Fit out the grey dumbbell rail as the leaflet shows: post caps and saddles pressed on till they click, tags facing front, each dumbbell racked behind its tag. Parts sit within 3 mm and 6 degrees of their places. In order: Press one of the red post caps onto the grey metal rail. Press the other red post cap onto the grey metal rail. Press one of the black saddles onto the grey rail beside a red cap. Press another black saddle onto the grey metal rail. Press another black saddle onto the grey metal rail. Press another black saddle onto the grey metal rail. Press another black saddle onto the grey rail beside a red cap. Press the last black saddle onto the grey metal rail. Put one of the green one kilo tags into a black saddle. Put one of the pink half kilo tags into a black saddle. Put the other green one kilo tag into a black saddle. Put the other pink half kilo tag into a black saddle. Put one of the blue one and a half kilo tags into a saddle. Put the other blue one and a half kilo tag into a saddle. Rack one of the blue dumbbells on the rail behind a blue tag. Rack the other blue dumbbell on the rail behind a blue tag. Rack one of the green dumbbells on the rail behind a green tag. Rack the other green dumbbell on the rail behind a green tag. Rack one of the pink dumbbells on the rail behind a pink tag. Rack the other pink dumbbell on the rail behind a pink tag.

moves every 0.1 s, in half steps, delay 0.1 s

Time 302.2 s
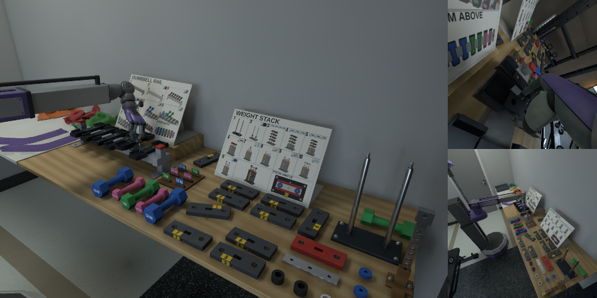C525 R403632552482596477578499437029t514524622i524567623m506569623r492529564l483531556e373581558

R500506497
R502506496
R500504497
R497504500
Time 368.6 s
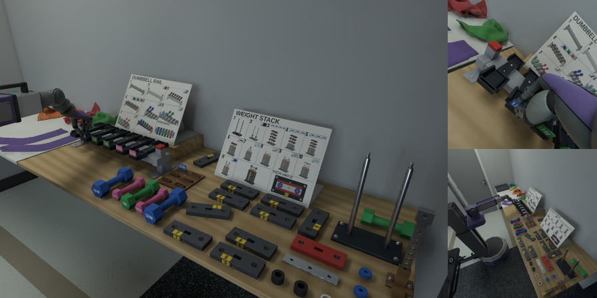C525 R337632567500600502546499589000t515540622i523555621m506554623r492528564l483531557e322580515

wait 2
R502502499t500505498i500498499m500496498r500500499
Rt500500501i500501500m500501500r500500499l500500499
Rt500499500r499500500l500500499
Rr499500500l500500501
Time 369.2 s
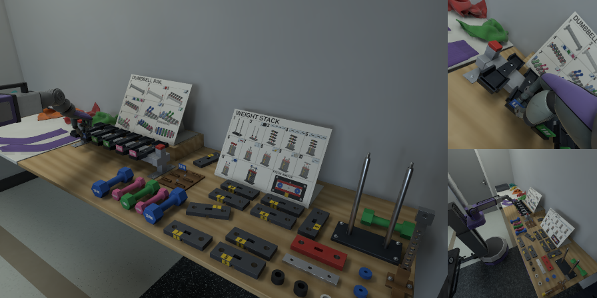C525 R337632567500600502546499589001t515539622i523556621m507554623r492528564l483531556e322580515

Rt500499499i500501500m500501500r500500501l500500501
Rm500501500r501500500
Rt500495500i500505501m500505500r501500500
Rt500493500i500507501m500508500r500500504l500500506
Rr499502509l500500509
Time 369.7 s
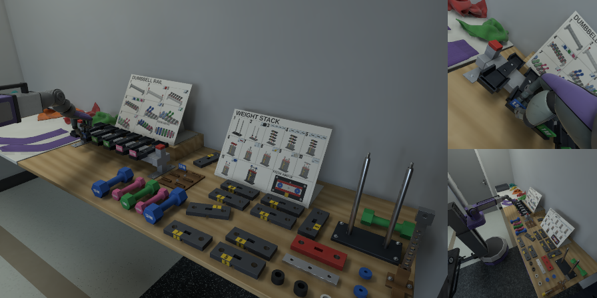C525 R337633567500600501546499589005t515537622i523558622m506557623r493528565l483531557e322581515

Ri500503501l500499508
R500492497r499501505l500501507
R503482497r500501503l500502504
R513464494r500501503l500502504
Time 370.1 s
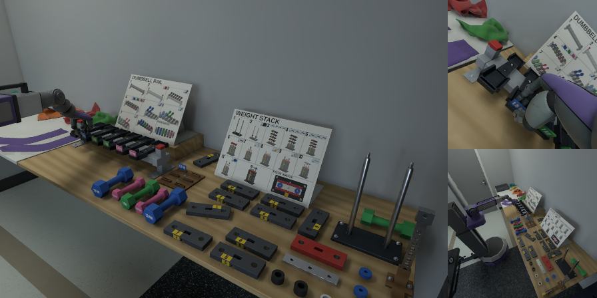C525 R337632567500600501546499589018t515531622i523564623m506564623r492530574l482531565e322580515

R528446490r500501503
R552446481l500500503
R576456477500502500500
R601474469
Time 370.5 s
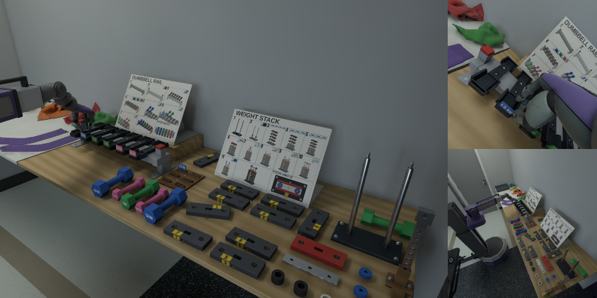C525 R342624565500600502545499589018t515531622i523564623m506564623r492531578l482532569e327573514

R620488464500504500500
R631498458
R634498458500504500500
R632498459
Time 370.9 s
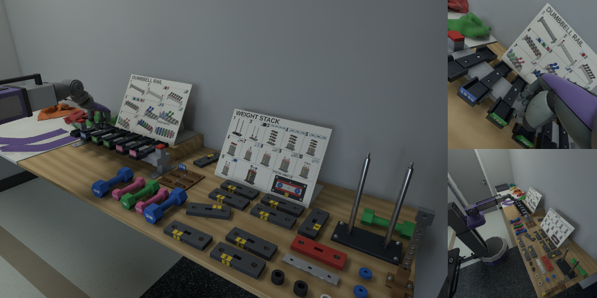C525 R365620559500600501547499588018t515531622i523564623m506564623r492531578l482532570e345571508

R632498459499504498500
R634498458
R632498459
R632498459499504498500
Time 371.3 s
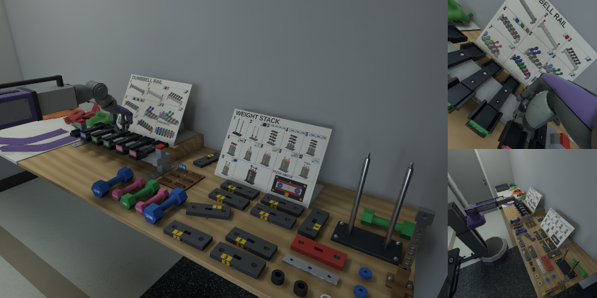C525 R392620551499600501549499587018t515531622i523564623m506564623r492531578l482532570e368570503

R632498459
R631498458
R629498459500504497500
R631500461
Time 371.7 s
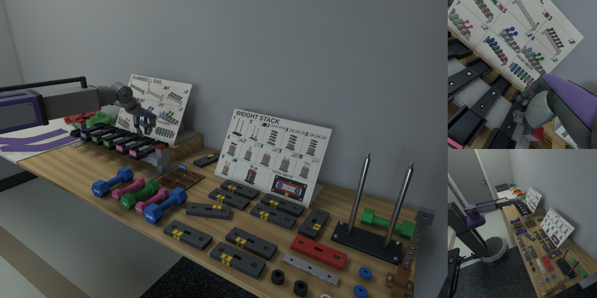C525 R419620542499600500550500586018t515531622i523564623m506564623r492531578l482532570e391570498

R631502461500504500500
R619514462
R604530467499502498500
R579552474
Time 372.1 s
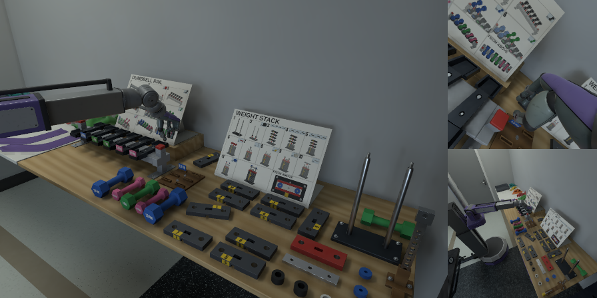C525 R445622535499600500552500585018t515531622i523564623m506564623r492531578l482532570e414571493

R553570483500502497500
R531580490
R513576494
R502558496
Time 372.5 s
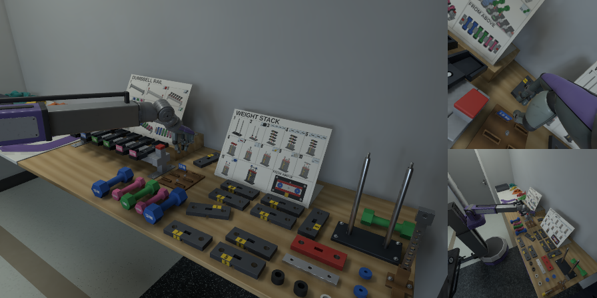C525 R457635531500600500553500585018t515531622i523564623m506564623r492531578l482532570e425583491

R497540497
R497518500
hold
hold
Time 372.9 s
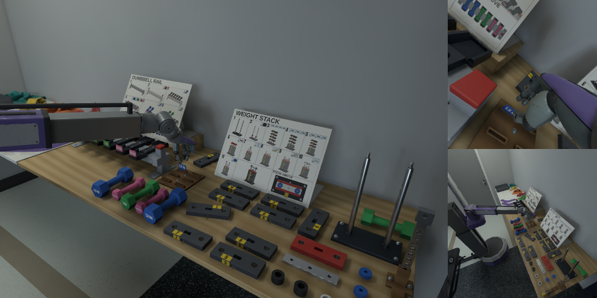C525 R458644531500600500553500585018t515531622i523564623m506564623r492531578l482532570e426591490

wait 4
R497496500
hold
hold
hold
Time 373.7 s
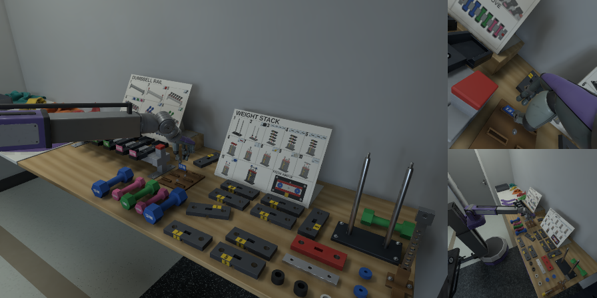C525 R458644531501600500553500585018t515531622i523564623m506564623r492531578l482532570e425591491

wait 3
R499506496t500503500i500495499m500496500
R498514491498502501500t500505500i500494499m500494500
R498522494
R497524497t500504500m500494500
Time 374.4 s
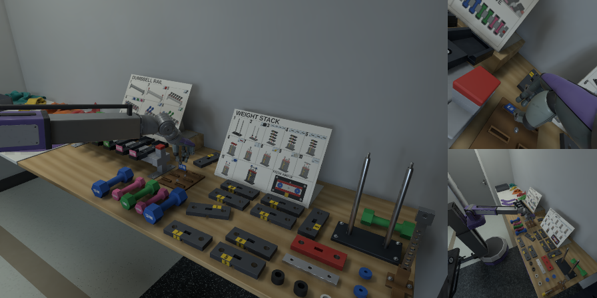C525 R457646530500600500554500584011t515534622i523559622m506560623r492531578l482532570e425592490

R499522498t500504500i500497499m500494500
R499516498t500504500i501496499m500494500
R499508498t500504500
Rt500499500i500503501m500499499
